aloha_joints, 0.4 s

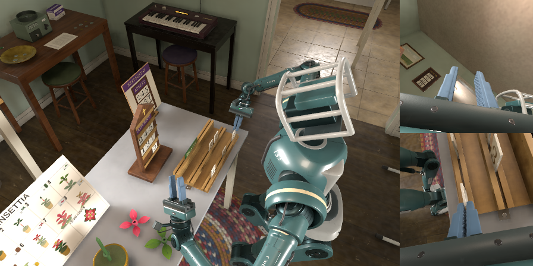R joints 85 100 -102 124 -65 58 -68, 308 -319 822, 11 56 -82, 98 -20 0, 4. L joints 57 71 -80 111 -125 -71 77, 431 222 1086, 24 -58 78, -82 30 48, 30. Torso joints 299. Base. Camera 212 730 1893, 18 -66 -73, -97 -26 0
[0.996, 1.243, -1.396, 1.931, -2.175, -1.240, 1.337, 0.27, 1.476, 1.751, -1.782, 2.158, -1.143, 1.005, -1.186, 0.03, 0.299, 0.000, 0.000, 0.000]

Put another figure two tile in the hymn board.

[0.996, 1.243, -1.396, 1.931, -2.175, -1.241, 1.337, 0.27, 1.486, 1.761, -1.755, 2.168, -1.134, 1.035, -1.170, 0.00, 0.299, 0.000, 0.000, 0.000]
